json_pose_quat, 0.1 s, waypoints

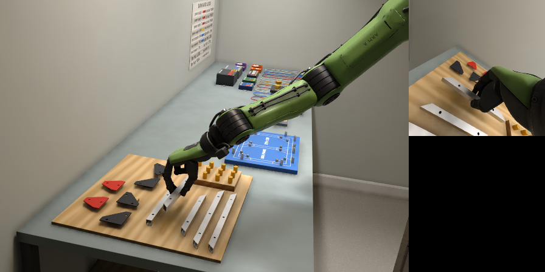R 447 -562 76, 4 -8 -100, 42 -90 9, 10, tips 15 35 124, 23 60 125, 6 59 126, -10 43 56. Base. Camera 1143 78 592, -72 -59 -36, -65 75 7
{"arm": {"position": [0.447, -0.562, 0.076], "rotation": [0.044, 0.975, 0.217, 0.011], "gripper": 0.010, "thumb": [0.015, 0.035, 0.124], "index": [0.023, 0.060, 0.125], "middle": [0.006, 0.059, 0.126], "ring": [-0.010, 0.043, 0.056]}, "base": [0.000, 0.000, 0.000]}

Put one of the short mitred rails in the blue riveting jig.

{"arm": {"rotation": [0.043, 0.975, 0.218, 0.011], "gripper": 0.000, "thumb": [0.017, 0.057, 0.116], "index": [0.022, 0.050, 0.122], "middle": [0.005, 0.047, 0.120], "ring": [-0.010, 0.042, 0.056]}}
